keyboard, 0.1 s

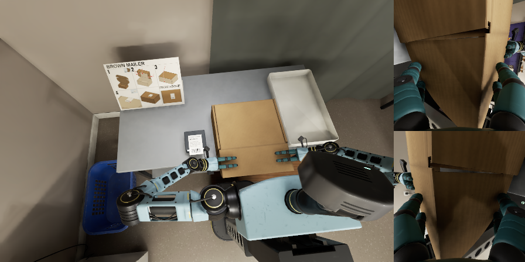R 418 967 228, -83 56 0, 55 82 17, 112, tips 19 -66 130, 19 69 129, -19 70 130, -19 -69 130. L 124 967 197, 82 56 16, 57 -82 -6, 112, tips 19 67 131, 19 -69 130, -19 -70 130, -19 68 130. Base. Camera 1060, -3 93 37, 100 3 0

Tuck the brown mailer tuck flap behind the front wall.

R> d2 x5 index 0 -1 0 L> a2 x6 thumb -1 -1 1 index 0 1 1 middle 0 1 1 ring 0 -1 0
